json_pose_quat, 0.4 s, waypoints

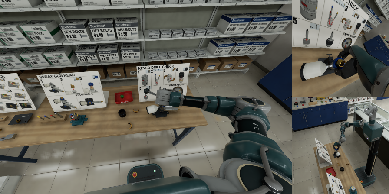R 486 -185 146, 0 1 -100, 79 -61 0, 38, tips 15 21 124, 24 73 126, 6 73 125, -10 43 56, -22 42 51. Base. Head -8 52. Camera 128 -15 708, 61 -8 -79, -14 -99 0
{"arm": {"position": [0.486, -0.185, 0.146], "rotation": [0.003, -0.898, -0.441, -0.004], "gripper": 0.038, "thumb": [0.015, 0.021, 0.124], "index": [0.024, 0.073, 0.126], "middle": [0.006, 0.073, 0.125], "ring": [-0.010, 0.043, 0.056], "little": [-0.022, 0.042, 0.051]}, "base": [0.000, 0.000, 0.000], "head": [-0.140, 0.908]}

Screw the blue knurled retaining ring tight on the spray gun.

{"arm": {"position": [0.486, -0.184, 0.148], "rotation": [0.001, -0.914, -0.406, -0.001], "gripper": 0.023, "thumb": [0.019, 0.052, 0.115], "index": [0.021, 0.056, 0.122], "middle": [0.006, 0.059, 0.120], "ring": [-0.011, 0.042, 0.056], "little": [-0.021, 0.041, 0.051]}}
